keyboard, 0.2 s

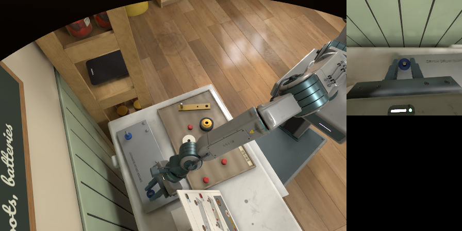R -143 851 184, -64 70 -33, -46 -1 89, 29. Base. Camera 919, -7 86 50, 100 8 0

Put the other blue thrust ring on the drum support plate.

> f11 w1 x29
